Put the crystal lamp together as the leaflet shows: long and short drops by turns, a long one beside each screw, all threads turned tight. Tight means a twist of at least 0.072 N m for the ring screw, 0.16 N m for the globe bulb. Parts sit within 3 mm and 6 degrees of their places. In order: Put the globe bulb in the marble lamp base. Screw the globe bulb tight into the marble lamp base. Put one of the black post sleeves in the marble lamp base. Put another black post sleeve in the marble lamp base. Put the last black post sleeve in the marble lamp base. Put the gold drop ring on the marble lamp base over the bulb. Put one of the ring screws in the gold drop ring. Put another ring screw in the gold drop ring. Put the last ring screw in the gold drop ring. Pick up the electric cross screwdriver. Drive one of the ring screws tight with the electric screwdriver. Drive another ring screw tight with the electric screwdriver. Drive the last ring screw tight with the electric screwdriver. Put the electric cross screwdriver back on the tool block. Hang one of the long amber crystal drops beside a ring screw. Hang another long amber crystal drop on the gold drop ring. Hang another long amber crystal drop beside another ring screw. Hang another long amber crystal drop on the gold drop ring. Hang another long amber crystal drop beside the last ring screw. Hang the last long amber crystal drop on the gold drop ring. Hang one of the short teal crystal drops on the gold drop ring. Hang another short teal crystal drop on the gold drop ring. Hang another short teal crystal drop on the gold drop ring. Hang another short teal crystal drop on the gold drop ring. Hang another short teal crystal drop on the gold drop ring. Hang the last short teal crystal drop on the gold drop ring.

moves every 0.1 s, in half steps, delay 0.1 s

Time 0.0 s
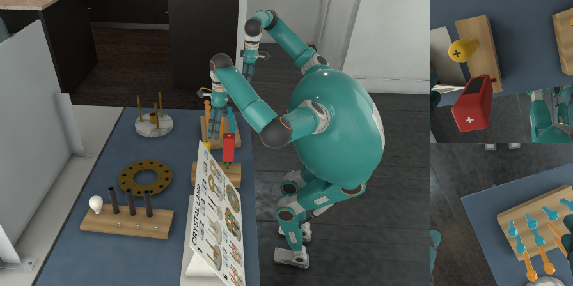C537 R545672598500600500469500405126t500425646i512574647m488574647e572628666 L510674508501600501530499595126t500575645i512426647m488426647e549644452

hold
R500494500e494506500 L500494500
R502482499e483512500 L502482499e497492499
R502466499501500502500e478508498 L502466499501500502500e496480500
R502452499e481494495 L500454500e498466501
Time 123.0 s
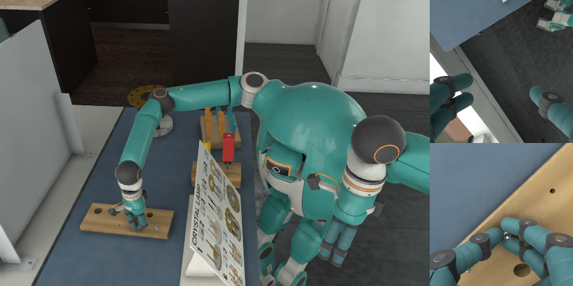C537 R441726434500600501434500575000t500493644i512508646m488508647e459649503 L561632347500600500559500581060t500539645i512462646m488462646e626608352

hold
hold
R500500500
R500496500
R500492500
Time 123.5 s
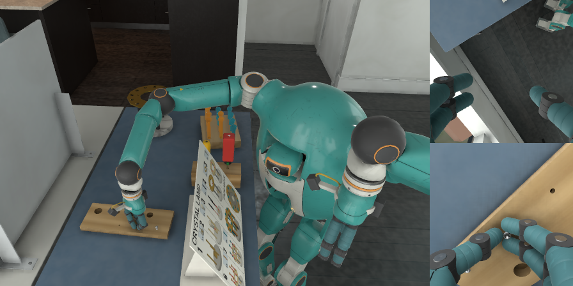C537 R441725434500600501434500575000t500493644i512508646m488508647e459649503 L561632347500600500559500581060t500539645i512462646m488462646e626608352

R500484500
R498454512
R495428530e494454539
R489430565e495452567
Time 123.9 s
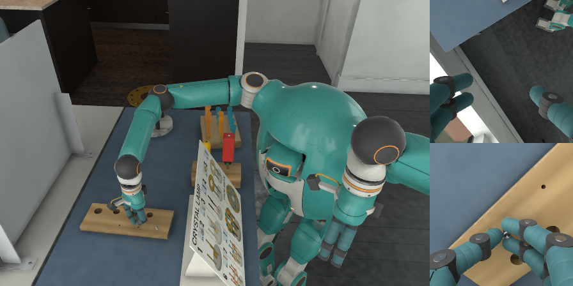C537 R440716437500600500434500575000t500493644i512508646m488508647e458643508 L561632347500600500559500581060t500539645i512462646m488462646e626608352

R487452596e499462593
R483460613
R484466614
R484464614
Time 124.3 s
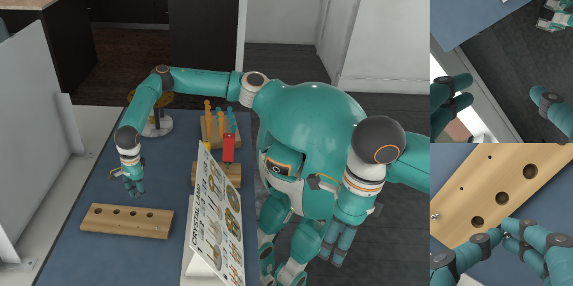C537 R437706460500600500434500575000t500493644i512508646m488508647e459635530 L561632347500600500559500581060t500539645i512462646m488462646e627608352

R483464613
R483464613
R484466616
R484464614
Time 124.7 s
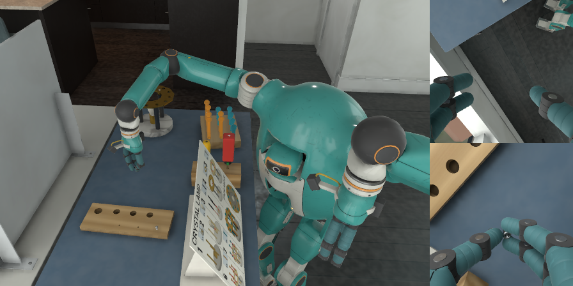C537 R434699485500600500434500575000t500493644i512508646m488508647e466629551 L561632347500600500559500581060t500539645i512462646m488462646e627608352

R483464613
R484464614
R483466613
R484464614
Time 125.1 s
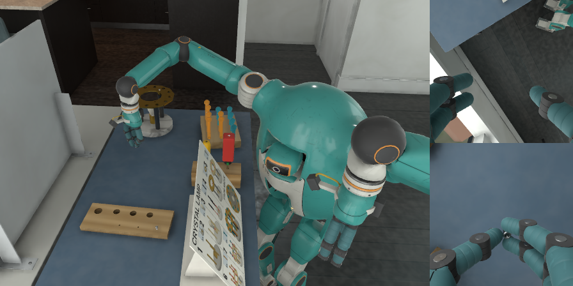C537 R430691510500600500434500575000t500493644i512508646m488508647e478624566 L561632347500600500559500581060t500539645i512462646m488462646e627608352

R484464614
R485466612
R483464613
R484464614
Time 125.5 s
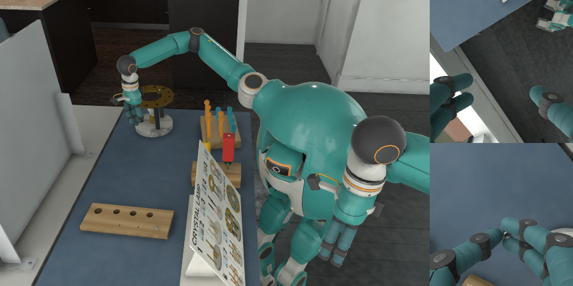C537 R427683535500600500434500575000t500493644i512508646m488508647e489619576 L561632347500600500559500581060t500539645i512462646m488462646e627608352

R484468616e533494523
R484476614e525500518
R482482615
R483486617502500499500
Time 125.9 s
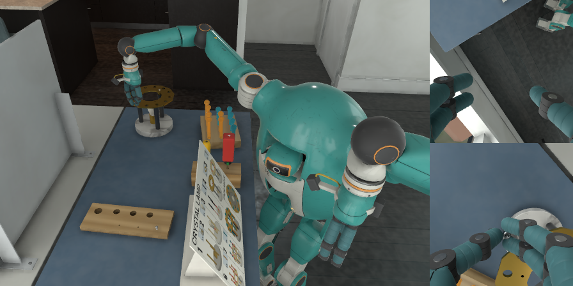C537 R423677561500600499434501575000t500493644i512508646m488508647e495618580 L561632347500600500559500581060t500539645i512462646m488462646e626608352

R484492621
R485496618
R485504612
R489530580
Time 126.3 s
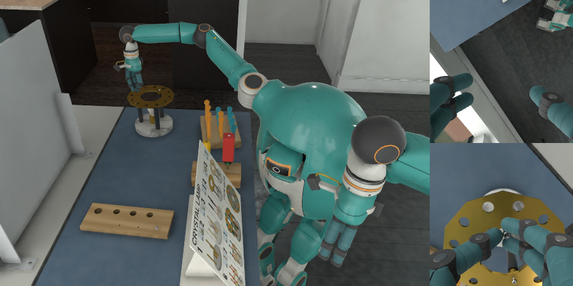C537 R420676586500600499434501575000t500493644i512508646m488508647e493618579 L561632347500600500559500581060t500539645i512462646m488462646e626608352

R493550542
R498536516
R500512504
hold
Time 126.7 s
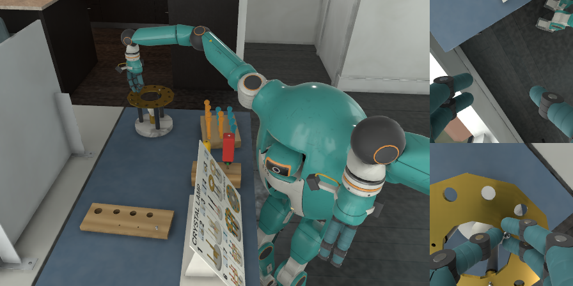C537 R419683592500600500434500575000t500493644i512508646m488508647e492620578 L561632347500600500559500581060t500539645i512462646m488462646e626608352

hold
hold
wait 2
R498506501
R499510503
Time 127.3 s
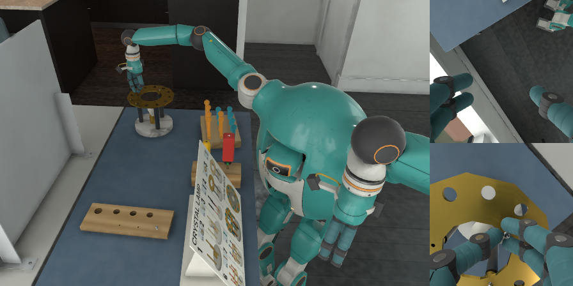C537 R419684592500600500434500575000t500493644i512508646m488508647e492620578 L561632347500600500559500581060t500539645i512462646m488462646e626608352

R499510503
hold
R500502500
R500502500
R500504500
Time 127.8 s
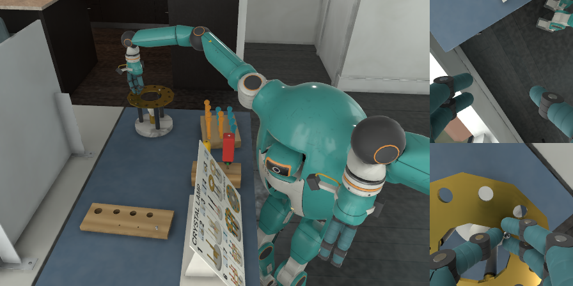C537 R419685593500600500434500575000t500493644i512508646m488508647e491620578 L561632347500600500559500581060t500539645i512462646m488462646e626608352

R500504500
R500504500
hold
hold
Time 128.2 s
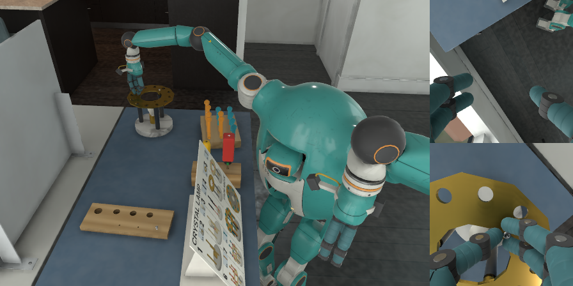C537 R419686593500600500434500575000t500493644i512508646m488508647e491620578 L561632347500600500559500581060t500539645i512462646m488462646e626608352

hold
R500502500
R500506500
R500506500
R500504500
